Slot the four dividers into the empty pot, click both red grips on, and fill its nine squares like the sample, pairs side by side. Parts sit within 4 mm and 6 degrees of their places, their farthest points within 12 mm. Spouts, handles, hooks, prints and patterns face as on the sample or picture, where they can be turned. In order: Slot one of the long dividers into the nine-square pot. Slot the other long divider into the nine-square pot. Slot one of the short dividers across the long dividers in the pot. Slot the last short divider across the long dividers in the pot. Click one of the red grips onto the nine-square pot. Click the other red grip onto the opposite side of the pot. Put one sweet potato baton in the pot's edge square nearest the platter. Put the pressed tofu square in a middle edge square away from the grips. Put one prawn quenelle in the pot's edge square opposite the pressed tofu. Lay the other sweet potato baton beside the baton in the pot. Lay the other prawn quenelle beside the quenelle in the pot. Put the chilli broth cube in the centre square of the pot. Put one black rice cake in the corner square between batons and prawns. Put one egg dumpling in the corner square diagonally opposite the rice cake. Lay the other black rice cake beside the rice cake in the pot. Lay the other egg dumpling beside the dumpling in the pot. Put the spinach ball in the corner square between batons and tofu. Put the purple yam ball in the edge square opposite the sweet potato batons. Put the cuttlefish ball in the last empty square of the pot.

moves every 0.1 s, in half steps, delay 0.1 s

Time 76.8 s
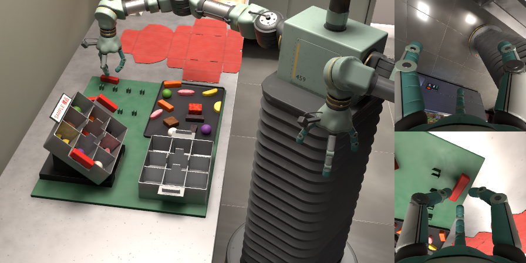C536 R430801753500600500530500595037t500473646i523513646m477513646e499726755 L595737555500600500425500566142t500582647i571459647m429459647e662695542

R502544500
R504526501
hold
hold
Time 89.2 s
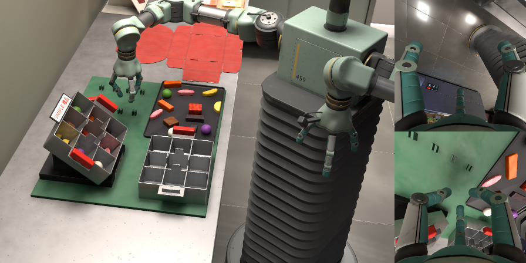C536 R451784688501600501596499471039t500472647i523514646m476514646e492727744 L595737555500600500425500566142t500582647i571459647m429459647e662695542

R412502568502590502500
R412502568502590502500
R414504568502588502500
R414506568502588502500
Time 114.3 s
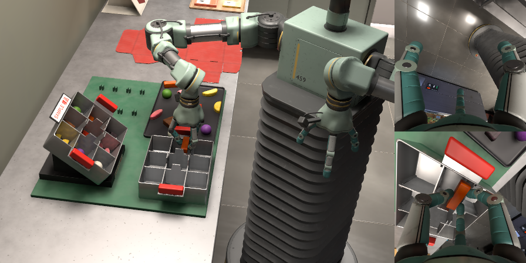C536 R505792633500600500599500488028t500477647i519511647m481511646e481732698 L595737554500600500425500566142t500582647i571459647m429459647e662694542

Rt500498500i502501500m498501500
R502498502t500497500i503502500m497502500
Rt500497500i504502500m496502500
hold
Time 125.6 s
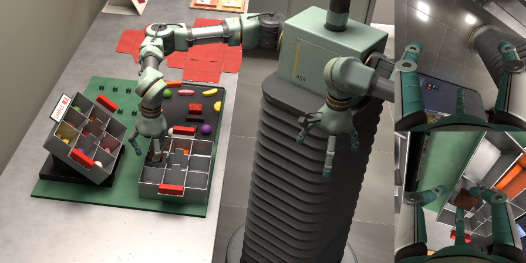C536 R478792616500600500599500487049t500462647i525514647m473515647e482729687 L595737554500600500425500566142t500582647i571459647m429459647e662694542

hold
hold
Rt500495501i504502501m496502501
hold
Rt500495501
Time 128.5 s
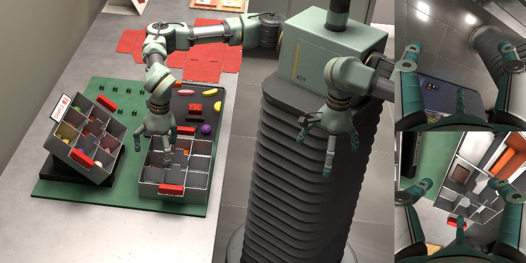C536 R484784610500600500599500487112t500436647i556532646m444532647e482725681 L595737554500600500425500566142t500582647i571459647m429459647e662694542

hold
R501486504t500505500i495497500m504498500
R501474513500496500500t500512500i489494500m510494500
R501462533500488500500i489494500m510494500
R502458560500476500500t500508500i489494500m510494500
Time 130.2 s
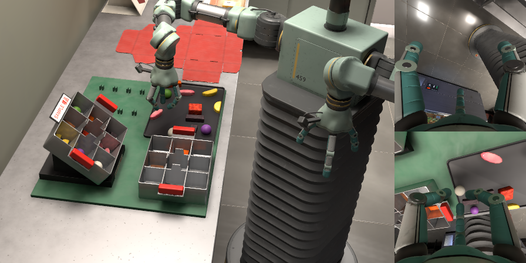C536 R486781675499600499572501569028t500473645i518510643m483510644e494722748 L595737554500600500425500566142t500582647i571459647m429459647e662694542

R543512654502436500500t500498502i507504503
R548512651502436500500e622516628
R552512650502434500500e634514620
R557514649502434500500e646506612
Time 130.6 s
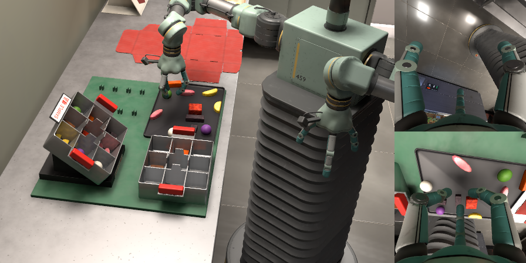C536 R492783699499600499544501590038t500473646i524514646m477514646e513725770 L595737555500600500425500566142t500582647i571459647m429459647e662694542

R557520647502436500500e653494597
R555526640502440500500e654486583
R548536620502448500500e632486562
R539544596500458500500e604490540
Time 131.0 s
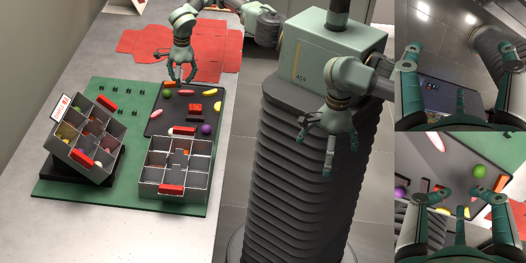C536 R500787721499600499512501599039t500472647i524514646m476514646e537724784 L595737555500600500425500566142t500582647i571459647m429459647e662694542

R527546565500472500500e566496524
R515538538500484500500e532500511
R507526518e511502504
R505514507e502506498
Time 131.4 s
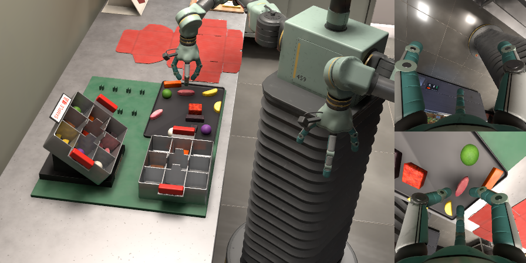C536 R504794732500600499496501600039t500472647i524514646m476514646e546723788 L595737554500600500425500566142t500582647i571459647m429459647e662694542

hold
hold
hold
hold
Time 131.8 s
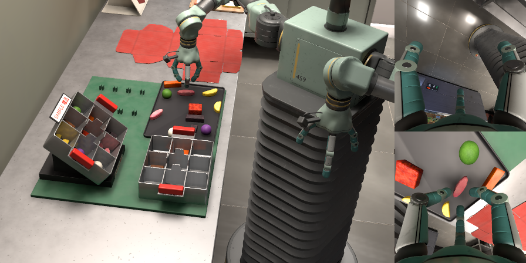C536 R504795732500600499496501600039t500472647i524514646m476514646e546724788 L595737555500600500425500566142t500582647i571459647m429459647e662694542

hold
hold
hold
R502498498
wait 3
R502510502
R502524502502502500500
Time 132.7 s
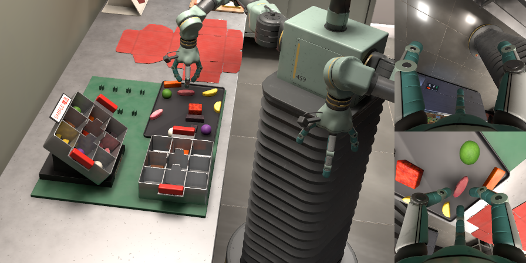C536 R504796732500600499496501600039t500472647i524514646m476514646e546724788 L595737554500600500425500566142t500582647i571459647m429459647e662694542

R501544504
R502556502
R500552498
R501538494
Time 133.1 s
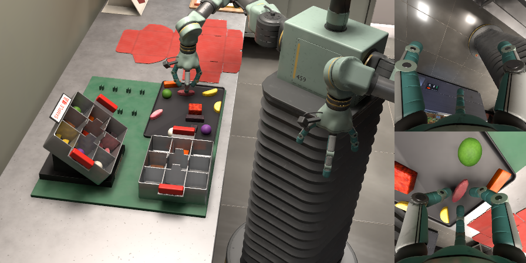C536 R504804732500600500497500600039t500472647i524514646m476514646e544726787 L595737554500600500425500566142t500582647i571459647m429459647e662694542

R503520495
R503508496e495514497
Re496510497
hold
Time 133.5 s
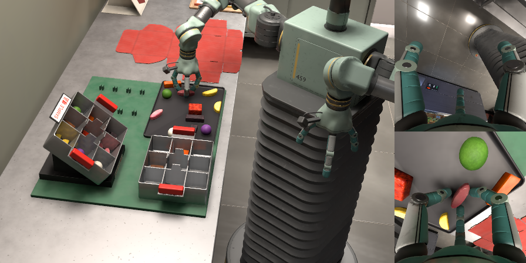C536 R504806732500600500497500600039t500472647i524514646m476514646e543727787 L595737554500600500425500566142t500582647i571459647m429459647e662694542

hold
Rt500502501
hold
Rt500502501
Rt500503500
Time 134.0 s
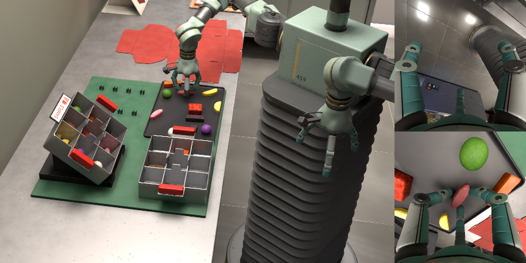C536 R504806731500600500497500600038t500475648i524514646m476514646e543728787 L595737554500600500425500566142t500582647i571459647m429459647e662694542

Rt500503500
hold
Rt500503500
hold
Rt500503500
Rt500503500
hold
Rt500503500
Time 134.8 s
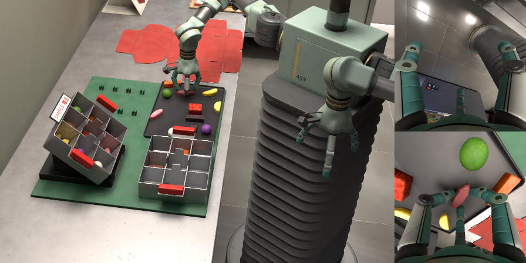C536 R504806731500600500497500600034t500481648i524514646m476514646e543728787 L595737554500600500425500566142t500582647i571459647m429459647e662694542

Rt500503500
Rt500503500
R502496500
R502484500
R500470498t500503500
R493448482500494500500
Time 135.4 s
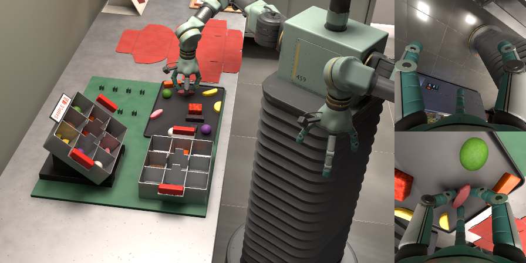C536 R504806731500600500497500600034t500482648i524515647m476515646e543727787 L595737554500600500425500566142t500582647i571459647m429459647e662694542

R480434459500488500500t500504499
R461434422502476498500t500505498e402484461
R441444392502464498500e362490436
R428456366502456498500e337496411
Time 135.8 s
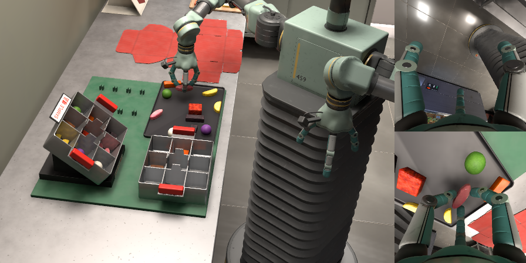C536 R500797725500600501489499599033t500484648i524516647m476516646e532724782 L595737555500600500425500566142t500582647i571459647m429459647e662694542

R422466355502452498500e335498392
R425470350502452498500e342500377
R429472348502450498500
R441470345502450500500
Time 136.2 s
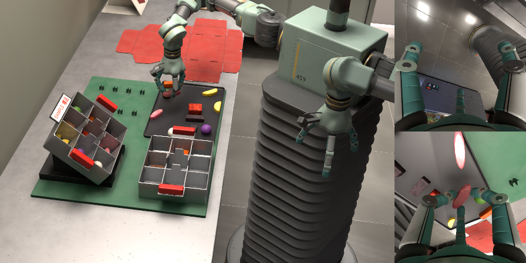C536 R488792702501600502465498593033t500484648i525516647m476516646e507724765 L594737554500600500425500566142t500582647i571459647m429459647e662694542

R452470341502448500500
R471470337502446498500
R490470332504444499500
R512470333502444498500
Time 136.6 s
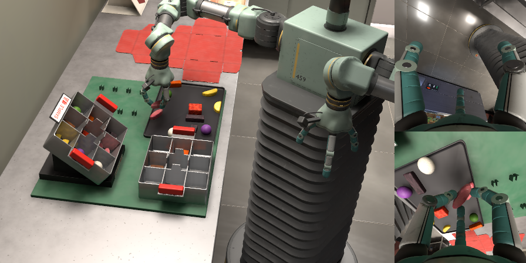C536 R481788681501600504443497582033t500484648i525516647m476516647e494724747 L595737554500600500425500566142t500582647i571459647m429459647e662694542

R532470335502444498500
R553470342503446496500
R571472347503446496500
R586472354503448496500e478478330
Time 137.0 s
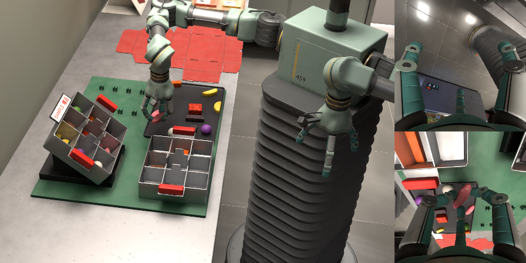C536 R485783652501600507419497558034t500484648i525516647m476516647e482721715 L595737554500600500425500566142t500582647i571459647m429459647e662694542

R593474358503450496500e490478330
R598478361501452496500e502482333
R600488366501452496500e514486333
R591502378501458496500e521500351
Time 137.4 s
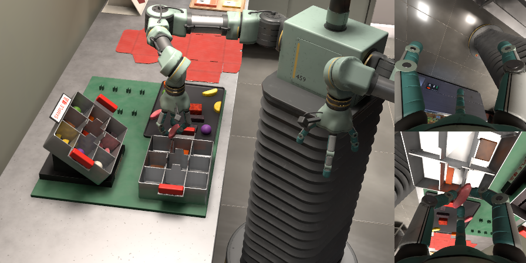C536 R499780629501600509406498534034t500484648i525516647m476516647e481718689 L595737554500600500425500566142t500582647i571459647m429459647e662694542

R579518396501464496500e525510372
R554528427501474496500
R533532458
R516524483
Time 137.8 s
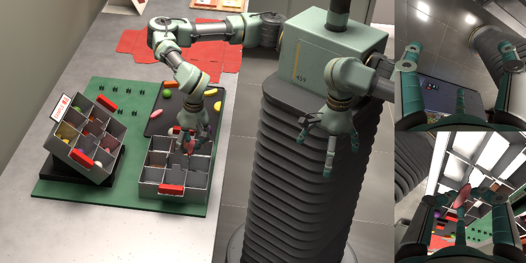C536 R510783613501600510401500515034t500484648i525516647m476516647e485720673 L595737554500600500425500566142t500582647i571459647m429459647e662694542

R505514495
hold
hold
hold
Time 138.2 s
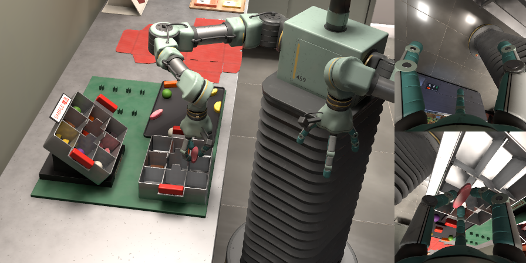C536 R511785612501600510401500514034t500484648i525516647m476516647e485721671 L595737554500600500425500566142t500582647i571459647m429459647e662694542

R502498502
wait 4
R501498506
hold
hold
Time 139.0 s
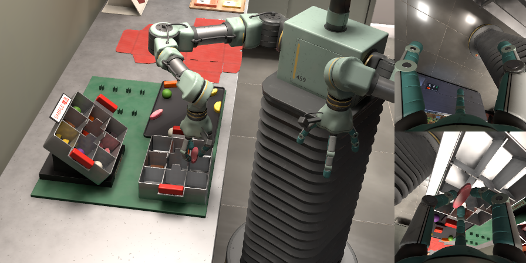C536 R511786612501600510401500514034t500484648i525516647m476516647e485721672 L595737554500600500425500566142t500582647i571459647m429459647e662694542

hold
hold
R502504502500498500500
R502510502
R502516502
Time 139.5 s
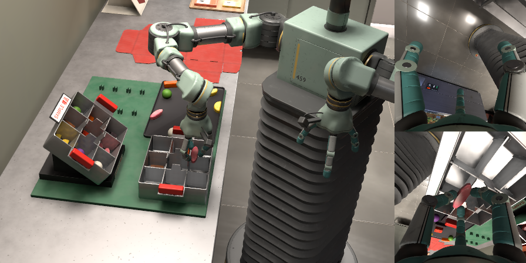C536 R511786612501600510401500513034t500484648i525516647m476516647e485722672 L595737554500600500425500566142t500582647i571459647m429459647e662694542

R502516500
R502512500
hold
hold
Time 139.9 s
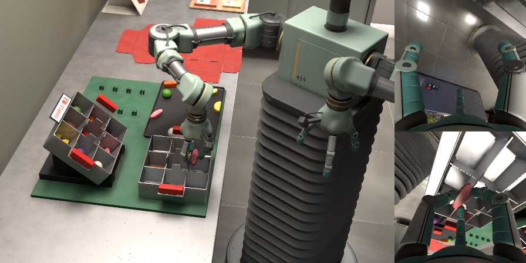C536 R512788612501600510401500513034t500484648i525516647m476516647e485723672 L595737554500600500425500566142t500582647i571459647m429459647e662694542

hold
hold
Rt500502499i500499500m500499500
Rt500501500i499500500m501500500
Rt500498500i501501500m499501500
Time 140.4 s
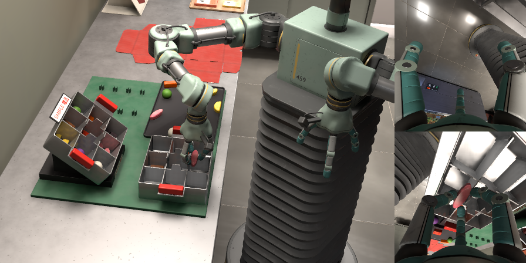C536 R512789612501600510401500513034t500484648i525516647m475516647e485723672 L595737554500600500425500566142t500582647i571459647m429459647e662694542

Rt500497500i503501500m497501500
Rt500496500i504502500m496502500
Rt500489499i507503500m493503500
Rt500483499i508504500m491504500
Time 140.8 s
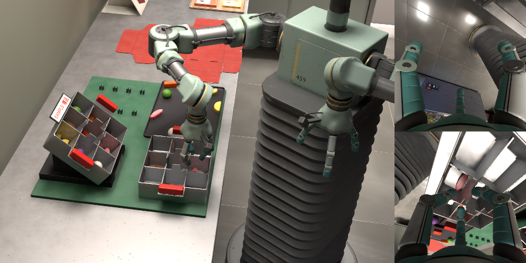C536 R512789612501600510401500513044t500478648i529518647m472518647e485723672 L595737554500600500425500566142t500582647i571459647m429459647e662694542

Rt500487499i505501500m495502500
Ri500499500m499499500
Ri497497500m503497500
Ri496497500m504497500
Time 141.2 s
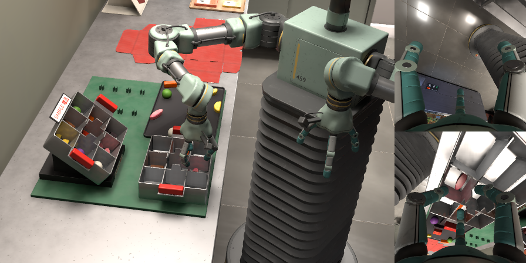C536 R512789612501600510401500513057t500466647i533519647m467519647e485723672 L595737554500600500425500566142t500582647i571459647m429459647e662694542

hold
R500492502
R502482502
R498472512496500501500
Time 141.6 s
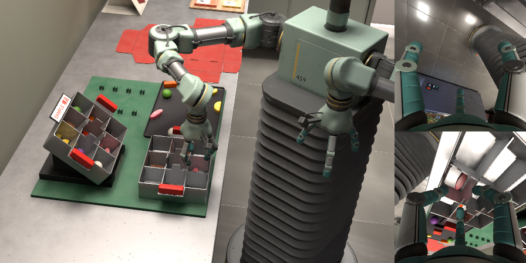C536 R511788612501600510401500513052t500465647i530517647m470517647e485723672 L595737554500600500425500566142t500582647i571459647m429459647e662694542

R492466531487500501500
R488470540483500503500
R488482540483500503500
R492492531
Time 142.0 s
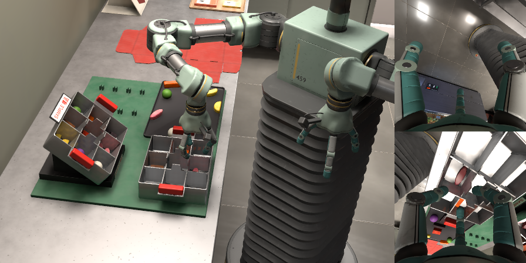C536 R510784616500600503401500513052t500465647i530517647m470517647e483721680 L595737554500600500425500566142t500582647i571459647m429459647e662694542

R494498519494500501500
hold
hold
hold
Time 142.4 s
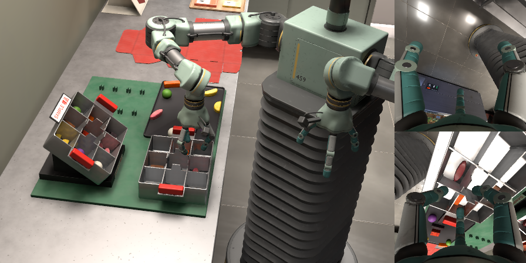C536 R509784618500600500401500513052t500465647i530517647m470517647e482721683 L595737554500600500425500566142t500582647i571459647m429459647e662694542

hold
hold
R501486506t500506500i495497500m505497500
R499474514500502500500
R490462537500510500500t500506500i495497500
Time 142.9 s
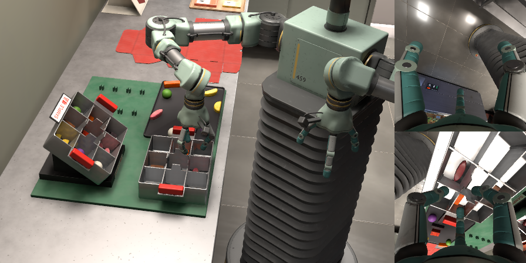C536 R509783619500600500401500513045t500470647i527515647m474515647e482721684 L595737554500600500425500566142t500582647i571459647m429459647e662694542

R482458566500518500500t500504499i496498499m504498499
R469466602500530500500t500510496i488493495m512493495
R460478631500536500500t500501500i499499500m502499500
R455492648500542500500
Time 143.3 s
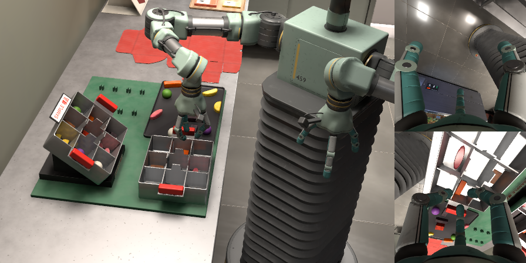C536 R505778631500600500403500525027t500477645i519510645m482511644e481718698 L595737554500600500425500566142t500582647i571459647m429459647e662694542

R453502656500544500500
R455508658500546500500
R459512659500546500500
R463512660500546500500
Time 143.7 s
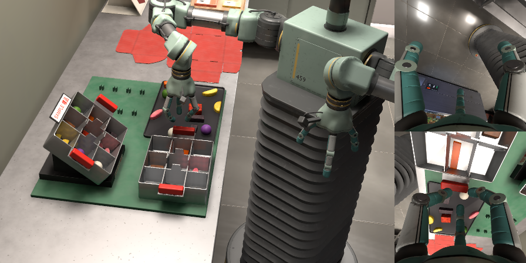C536 R497779656500600499412500548036t500474647i523513647m478513646e484720725 L595737554500600500425500566142t500582647i571459647m429459647e662694542

R466512661500546500500
R472510664502546500500
R476512663502546500500
R484512664502546500500
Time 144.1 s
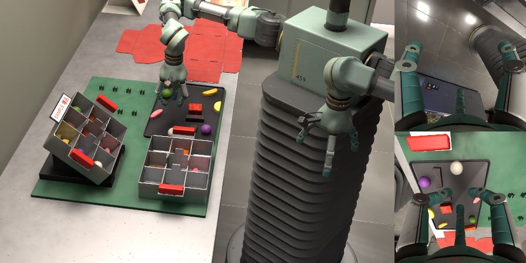C536 R491781681500600499427501568036t500474647i523513647m478513646e497723752 L595737555500600500425500566142t500582647i571459647m429459647e662694542

R488512663500546500500
R494510664500546500500e628510621
R498510665502546500500e631512607
R505512664502546500500
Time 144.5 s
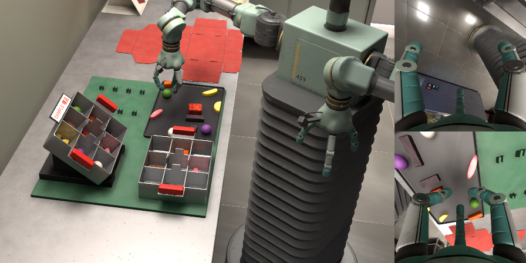C536 R489783703500600499444501583036t500474647i523513647m478513646e511724768 L595737555500600500425500566142t500582647i571459647m429459647e662694542

R507512663502546500500
R509518663500546500500
R508524657500544500500e622502554
R507536640500538500500e604512540
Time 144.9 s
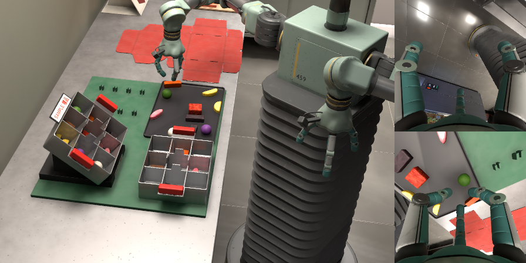C536 R490786732500600499469501595036t500474647i523513647m478513646e537725784 L595737555500600500425500566142t500582647i571459647m429459647e662694542

R508546616502532500500e578516527
R506546579502522500500e548520514
R505540546
R502526521
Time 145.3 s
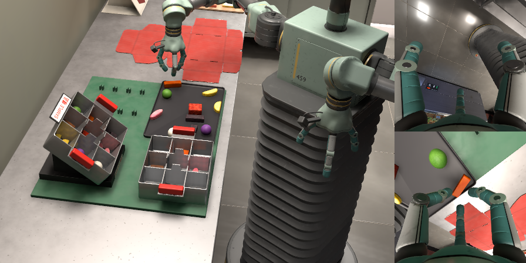C536 R490793747500600499483501598036t500474647i523513647m478513646e548728788 L595737555500600500425500566142t500582647i571459647m429459647e662694542

hold
R504504503
hold
hold
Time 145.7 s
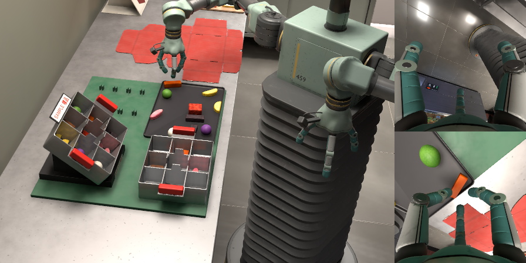C536 R490795748500600500483500599036t500474647i523513647m478513646e548728788 L594737554500600500425500566142t500582647i571459647m429459647e662694542

hold
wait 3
R503496496
hold
hold
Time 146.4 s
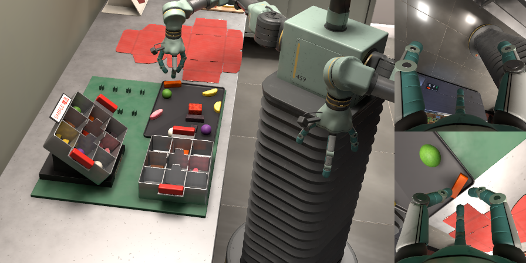C536 R490795748500600500483500599036t500474647i523513647m478513646e548728788 L595737555500600500425500566142t500582647i571459647m429459647e662694542

hold
R504498501
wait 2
R504506501
R504518499
R504536499
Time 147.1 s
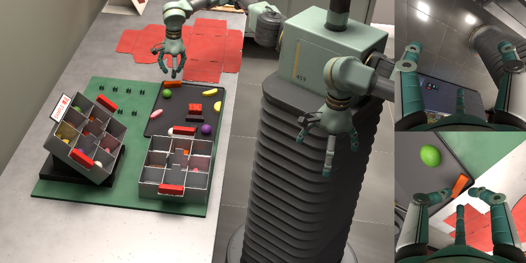C536 R491796748500600500483500599036t500474647i523513647m478513646e548729788 L595737555500600500425500566142t500582647i571459647m429459647e662694542

R502548498
R503548496e489524494
R504536493e493520496
R505520487e493516496
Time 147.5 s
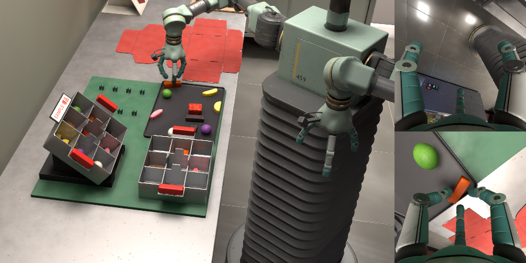C536 R491803747500600500483500599036t500474647i523513647m478513646e547732787 L595737555500600500425500566142t500582647i571459647m429459647e662694542

R506508481e489510496
R507502477e487506495
R507502477e487506495
R506504483e489506496
